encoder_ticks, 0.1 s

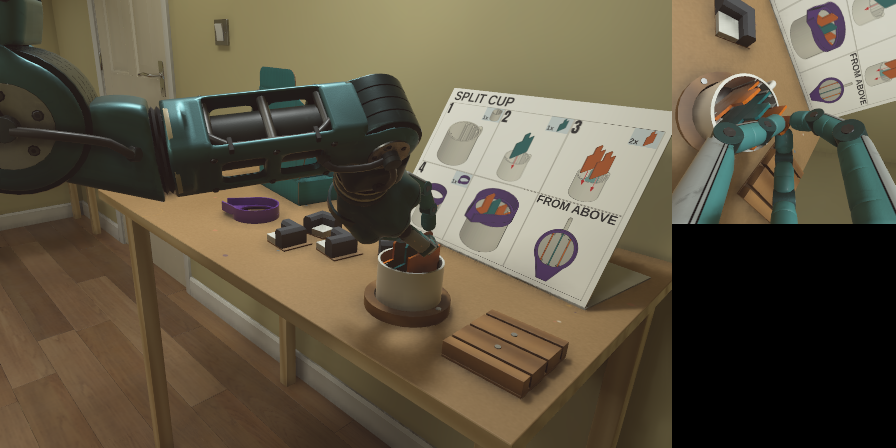R joints 3 4 91 43 -84 17, 537 103 115, 76 30 -57, 60 -67 44, 6, tips 0 -8 152, 14 8 152, -8 5 153. Torso joints 812. Base. Camera 210 -398 341, 36 87 -34, 93 -38 2
2077,2096,3084,2532,1091,2239,6,0,-8,152,14,8,152,-8,5,153,812,0,0,2048

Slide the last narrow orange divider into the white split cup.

2087,2101,3045,2551,1104,2214,0,0,-4,150,14,8,152,-4,2,151,812,0,0,2048
